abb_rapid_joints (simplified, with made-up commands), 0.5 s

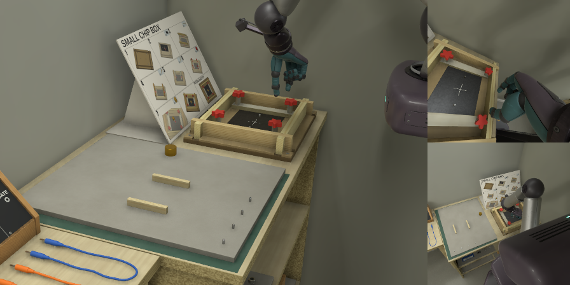R joints 23 42 13 110 118 -54 -34, 427 -199 147, 0 0 -100, -32 -95 0, 25, tips 15 19 125, 15 75 125, 6 43 74, -10 40 66, -21 39 60. Torso joints 845. Base. Camera 134 1230 630, 29 -86 -41, -94 -34 4
MoveAbsJ [23.4,42.3,13.1,110.4,117.6,-53.7,-34.3], v10, fine, tool0;
g_MoveTo 25.3;
Set_thumb [14.7,18.9,124.6];
Set_index [14.8,74.9,125.4];
Set_middle [6.0,43.4,74.3];
Set_ring [-9.7,40.4,66.1];
Set_little [-21.0,39.2,59.8];
Set_torso [845.0];
Set_base [0.0,0.0,0.0];

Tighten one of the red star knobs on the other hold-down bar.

MoveAbsJ [31.5,39.9,5.9,121.2,63.8,-27.5,-31.7], v100, fine, tool0;
g_MoveTo 25.2;
Set_thumb [14.8,19.2,124.2];
Set_index [14.7,74.5,125.4];
Set_middle [6.0,43.6,74.6];
Set_ring [-9.7,40.4,65.8];
Set_little [-21.2,39.3,59.7];
Set_base [-0.1,0.0,0.0];
